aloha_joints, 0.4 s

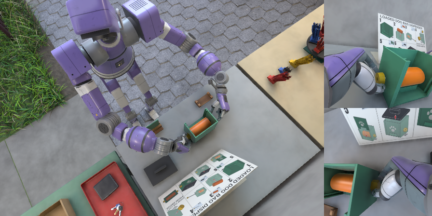R joints 71 10 -45 63 63 -72 60, 557 66 890, -43 71 -56, 78 -2 -63, 10, tips 14 30 124, 15 65 125, 6 45 63, -10 43 56. L joints 35 40 -10 79 101 -43 -17, 556 246 890, 17 -75 -64, -97 1 -26, 19, tips 14 -23 124, 15 -70 125, 7 -45 63, -10 -43 56. Torso joints 465. Base. Camera 759 -143 2037, -34 16 -93, 58 81 -7
[0.618, 0.700, -0.182, 1.387, 1.771, -0.748, -0.300, 0.20, 0.014, -0.023, 0.124, 0.015, -0.070, 0.125, 0.007, -0.045, 0.063, -0.010, -0.043, 0.056, 1.236, 0.169, -0.784, 1.105, 1.093, -1.253, 1.054, 0.11, 0.014, 0.030, 0.124, 0.015, 0.065, 0.125, 0.006, 0.045, 0.063, -0.010, 0.043, 0.056, 0.465, 0.000, 0.000, 0.000]

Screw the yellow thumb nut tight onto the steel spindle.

[0.566, 0.754, -0.186, 1.481, 1.737, -0.726, -0.201, 0.20, 0.014, -0.024, 0.124, 0.015, -0.069, 0.125, 0.007, -0.044, 0.066, -0.010, -0.042, 0.059, 1.236, 0.163, -0.786, 1.105, 1.092, -1.250, 1.056, 0.00, 0.021, 0.068, 0.106, 0.022, 0.030, 0.107, 0.006, 0.045, 0.063, -0.010, 0.043, 0.056, 0.465, 0.000, 0.000, 0.000]
